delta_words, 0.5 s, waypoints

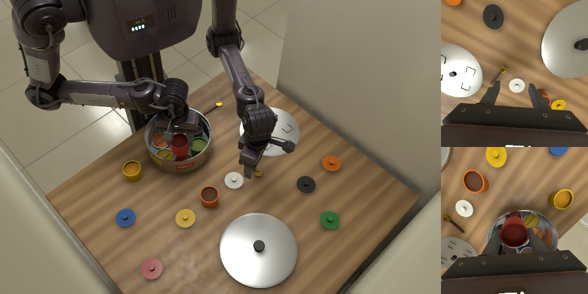R -120 1028 697, -1 100 0, -100 -1 9, 55. L 93 1038 621, 0 100 1, -44 0 -90, 61. Base. Camera 2016, 0 84 55, 100 0 0

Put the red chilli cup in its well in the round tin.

R right 3 down 10 away 4 tipaway 0 close 10 L right 0
